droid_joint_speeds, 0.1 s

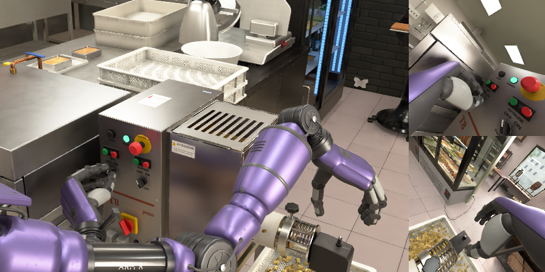R joints 62 20 -12 61 -8 -92 51, 1017 -649 954, 7 -2 -100, 53 -85 5, 100, tips 26 19 218, 37 144 220, 7 145 219, -22 146 213, -48 149 191. L joints 37 -4 -71 79 106 117 -26, 768 49 937, 98 21 -1, 20 -92 -33, 5, tips 26 -67 217, 37 -97 220, 7 -98 221, -22 -89 213, -48 -93 191. Torso joints 441. Camera -240 -968 1763, 76 49 -43, 56 -83 4

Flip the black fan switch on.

[0.00, 0.00, 0.00, 0.01, 0.00, -0.01, 0.00, 0.40, 0.000, 0.000, 0.000, 0.000, 0.000, 0.000, 0.000, 0.000, 0.000, 0.000, 0.000, 0.000, 0.000, 0.000, 0.000, -0.24, -0.09, 0.32, 0.01, -0.36, -0.27, -0.09, 1.00, 0.000, 0.000, 0.000, 0.000, 0.000, 0.000, 0.000, 0.000, 0.000, 0.000, 0.000, 0.000, 0.000, 0.000, 0.000, -0.004]
